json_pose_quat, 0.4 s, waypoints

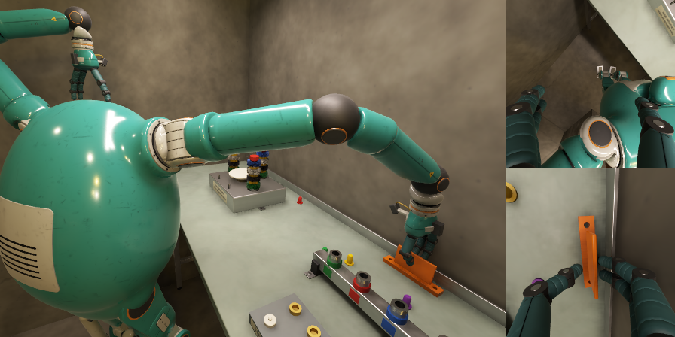R 216 -802 66, 13 -12 -98, 74 -65 18, 23, tips 0 -20 145, 12 19 147, -12 20 146. L 190 266 427, 0 0 -100, 0 -100 0, 126, tips 0 75 145, 12 -74 147, -12 -74 147. Base. Camera -448 -573 489, 89 32 -33, 35 -94 3
{"right": {"position": [0.216, -0.802, 0.066], "rotation": [0.082, 0.909, 0.408, 0.033], "gripper": 0.023, "thumb": [0.000, -0.020, 0.145], "index": [0.012, 0.019, 0.147], "middle": [-0.012, 0.020, 0.146]}, "left": {"position": [0.190, 0.266, 0.427], "rotation": [0.001, 1.000, 0.000, 0.000], "gripper": 0.126, "thumb": [0.000, 0.075, 0.145], "index": [0.012, -0.074, 0.147], "middle": [-0.012, -0.074, 0.147]}, "base": [0.000, 0.000, 0.000]}

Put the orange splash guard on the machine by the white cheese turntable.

{"right": {"position": [0.214, -0.800, 0.063], "gripper": 0.009, "thumb": [0.000, -0.013, 0.145], "index": [0.012, 0.011, 0.147], "middle": [-0.012, 0.013, 0.146]}, "left": {"position": [0.189, 0.266, 0.427], "rotation": [0.000, 1.000, 0.000, 0.000]}}
